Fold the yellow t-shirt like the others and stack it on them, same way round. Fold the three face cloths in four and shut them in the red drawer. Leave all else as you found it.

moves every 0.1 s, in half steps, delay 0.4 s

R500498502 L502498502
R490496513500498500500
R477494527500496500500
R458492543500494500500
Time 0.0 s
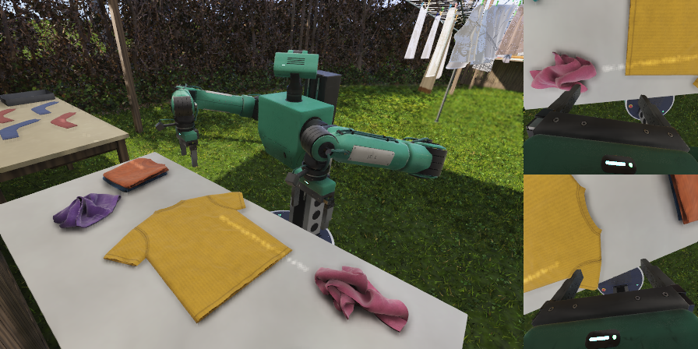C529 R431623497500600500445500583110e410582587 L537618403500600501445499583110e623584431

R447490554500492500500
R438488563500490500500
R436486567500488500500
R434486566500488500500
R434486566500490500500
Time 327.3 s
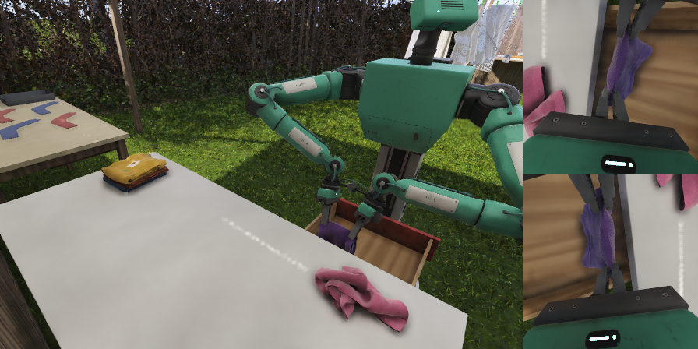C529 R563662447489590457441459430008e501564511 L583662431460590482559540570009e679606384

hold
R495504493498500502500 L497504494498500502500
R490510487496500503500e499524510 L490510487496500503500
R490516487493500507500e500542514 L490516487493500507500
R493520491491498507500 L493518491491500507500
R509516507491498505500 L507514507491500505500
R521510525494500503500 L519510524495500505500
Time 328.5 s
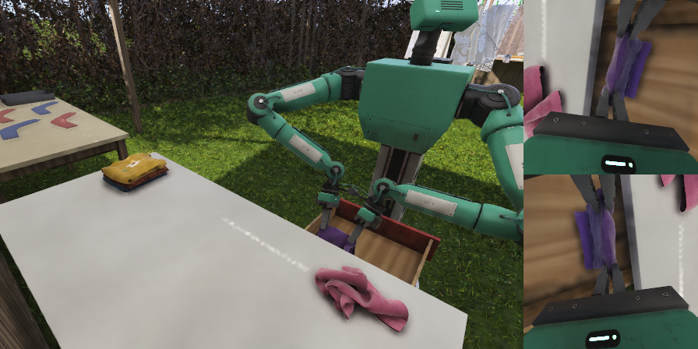C529 R564667447485586451444452433008e502574514 L584667431455586476556548567009e680610386

R527520529e507538511 L524518531
R527520529502500498500e507546523 L525520529502500500500
R525520529 L525520529
R524522531 L527522529500500498500
R525522529500500500500 L525522529500500498500
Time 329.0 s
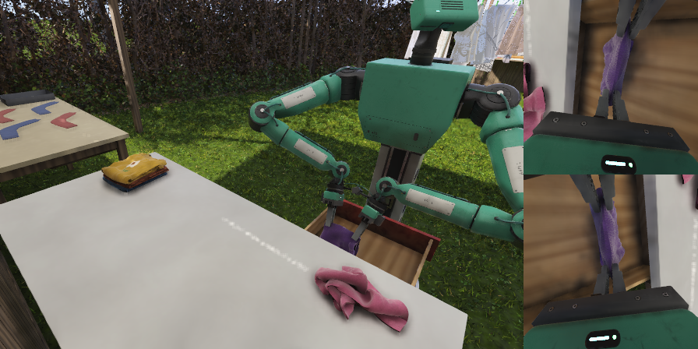C529 R571671456483585451445450433008e503582515 L591671439455585475556549567009e682614389

R523522529502500498500 L525524529502500498500
R523524529504500497500 L523524527504500497500
R523526529504500497500 L523526527504500497500e505510509
R523524527504500497500e510530515 L523526527504500497500e503510508
R523522525504500497500e511538527 L523524527
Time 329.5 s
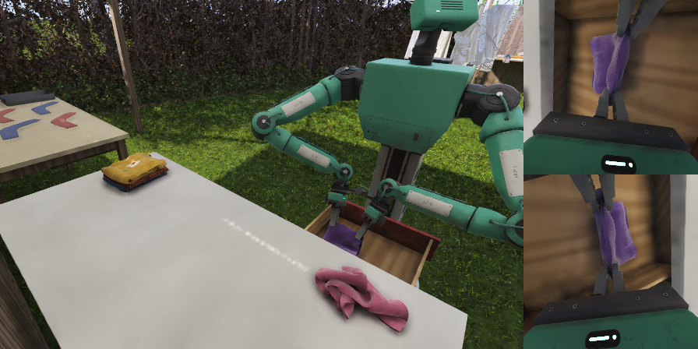C529 R578678464484586452444452432008e506593519 L597677447455586476556548567009e685619393

R519520524e509532523 L519520524502500496500
R516516520502500498500e506518513 L516516518
R510512513e505510505 L512512514502500498500
R507506507502500498500
hold
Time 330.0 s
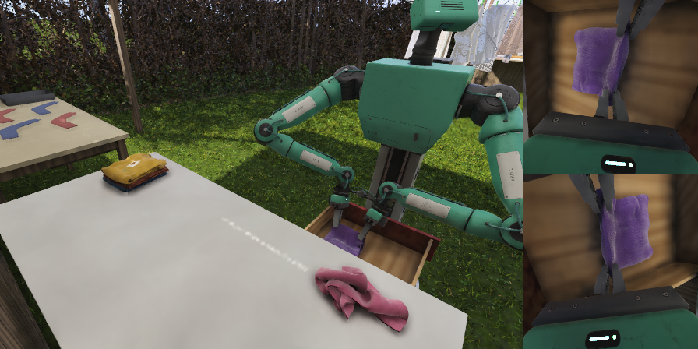C529 R584685471487589455442457431008e509601523 L603685454458588479558544569009e687623396

hold
hold
hold
R500498502500500500526 L502500502500500500525
hold
hold
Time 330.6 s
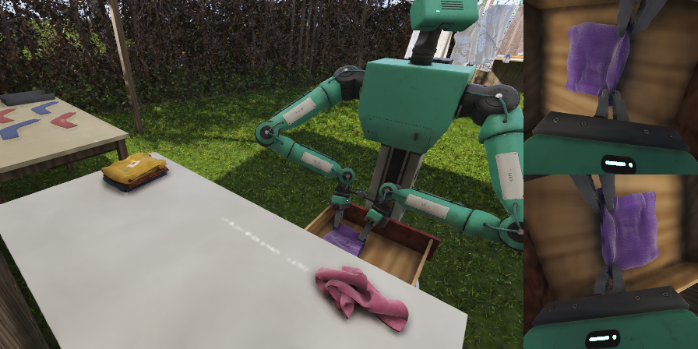C529 R585687473488589456442458430008e510604525 L605687457459589480558542570009e688625398

hold
R502500500
hold
R502492504 L504490502
R503478510 L509476505
R504462515 L513462506
R508448519 L517450508
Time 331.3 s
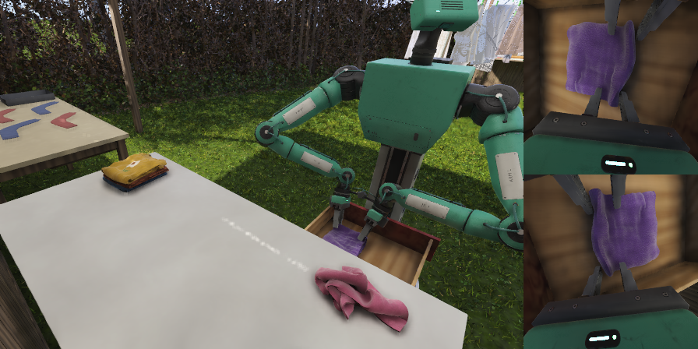C529 R585687473488589456442458430034e510604525 L605687457459589480558542570034e688625398

R508438519e488478499 L517440508
R504430515e487472494 L515430508500500500500
R503430508e487470494 L509430505
R502436504e491474495 L504436502
R502454502e493480493 L500454500
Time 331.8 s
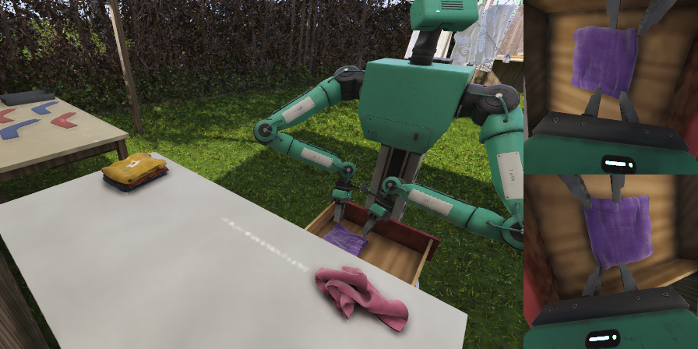C529 R586679476488589456442458430034e508602526 L608679458459589480558542570034e689624397

R502480500 L502480500
R502496500
hold
hold
hold
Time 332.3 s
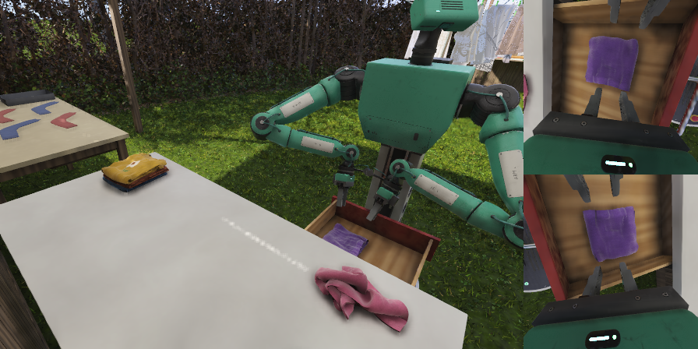C529 R587663478488589456442458430034e505595525 L610662459459589480558542570034e686621394

hold
R502498498
hold
R502500500
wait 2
R489488495498498496500 L502486484502498498493
R473476487497498492500 L504472464502496496500
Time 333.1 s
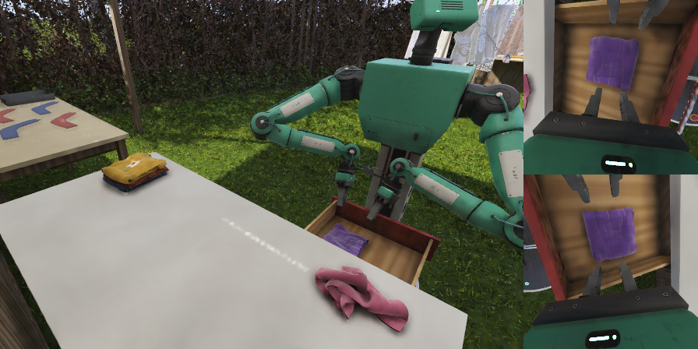C529 R587662478488589457442458430034e505595524 L610662459459589480558542570034e686621394

R460466481495496487500 L506462446502494496500
R452460478496494485500 L508454436502492496500e527448461
R447456475496494483500 L509450429503490494500
R445454473494494481500 L507452424503490494500
R445452471494494481500e481418572 L504458418505490495500
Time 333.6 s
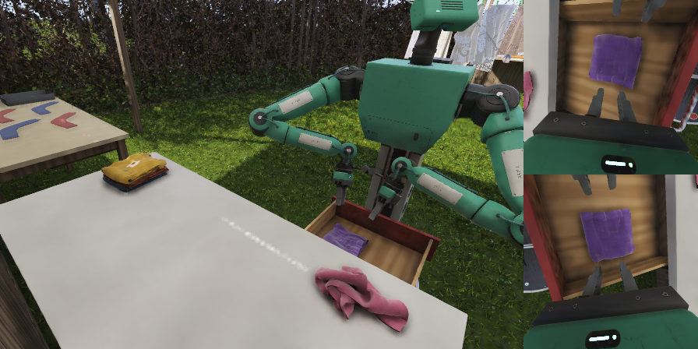C529 R584660476492589456441459430034e502591528 L610659454461590481558540571027e688618392

R443452469494494483500e489420557 L500464415505490493500
R444456467494494483500 L498472413505488493500
R444460467494494481500 L495478411507486495500
R444460463494494479500 L493484410509486495500
R442462461494496479500 L491490410509486495500
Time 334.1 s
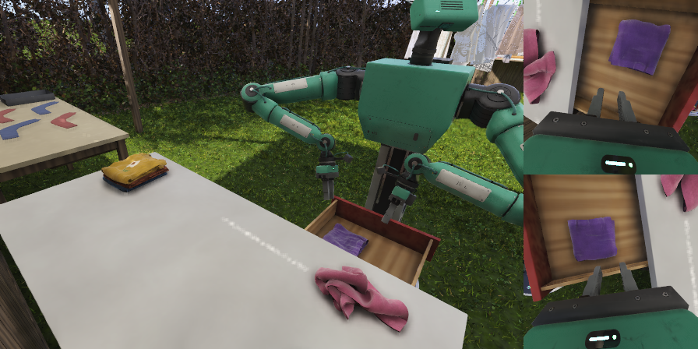C529 R569648469509587452439466428034e494569548 L611647434467592481553535577027e698603382

R443466459493498477500e503480523 L489494410509486495500
R443468457493498477500e503510525 L489492410507486493500e507484495
R443470457493496477500e502518514 L488492412507486493500e499478492
R443470457492496479500 L488494412509486495500e497474490
R445468455492496479500 L489492410507486495500e493480491
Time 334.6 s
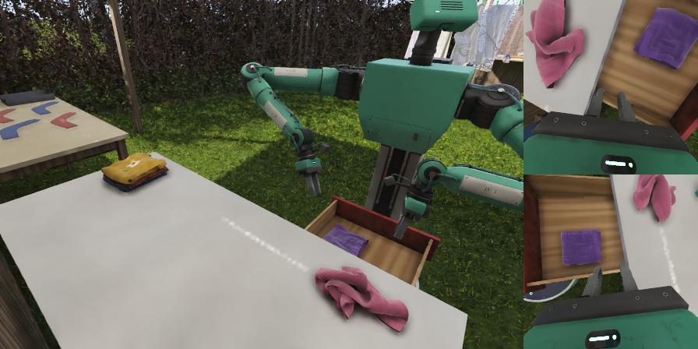C529 R553637459527581448438473426034e494551559 L609642409475596484545526586027e707591377

R445468455493496477500 L488492412507486495500
R445468455493496477500 L488492412509486495500
R445468457491498477500 L487494412509486495500
R445468457491498477500e500532470 L482502415507486493500
R443468455493496477500e499526458 L478514419507484493500
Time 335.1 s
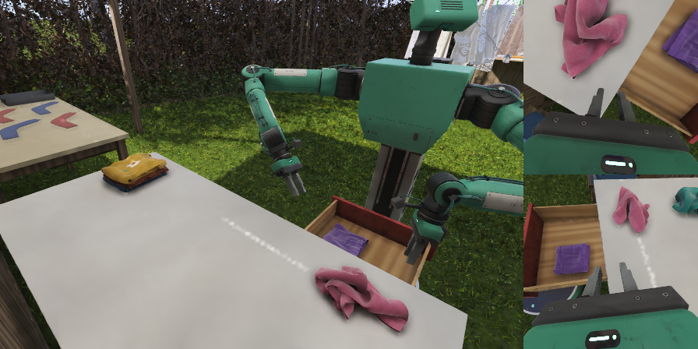C529 R536629446545570444435482426034e494556563 L605640384483598489534516593027e707585375

R443468455492496479500e502540454 L468530428509484495500
R443468455492498479500e506554454 L461546441507484495500
R447470459494498479500e508554449 L460556463505484495500
R454472466494498481500e510548449 L464556484502488496500
R465478474496498485500e511542455 L470550494500492498500
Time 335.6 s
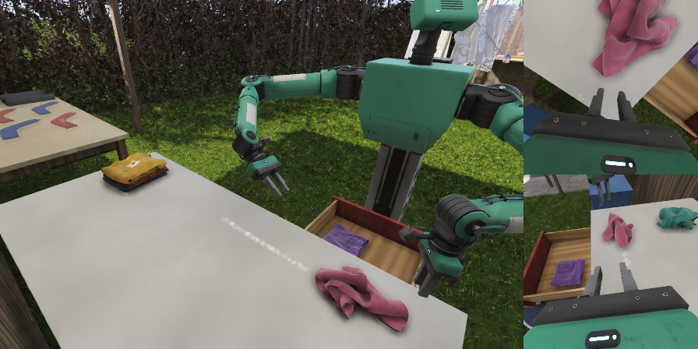C529 R519620434561554441435491425034e494565556 L600641360490599496522506597027e699584374

R474484481497500492500e511536463 L478536497500494500500
R487490488497500496500e507520475 L490518499500496500500
L498504500500498500500
hold
hold
